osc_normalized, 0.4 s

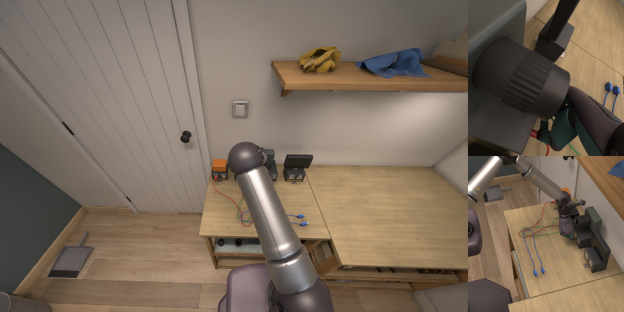R 622 10 32, 14 36 -92, -7 -93 -37, 10, tips 18 30 106, 18 65 107, 6 44 73, -10 41 63, -22 40 57. Base. Camera 26 157 801, 73 2 -69, 3 -100 0

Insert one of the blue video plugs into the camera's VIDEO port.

[-0.103, -0.069, 0.177, -0.111, 0.044, -0.274, 0.71, -0.005, -0.024, 0.003, 0.000, 0.010, 0.002, 0.000, -0.002, 0.006, 0.001, 0.002, 0.017, 0.000, 0.000, 0.000, 0.000, 0.000, 0.000]
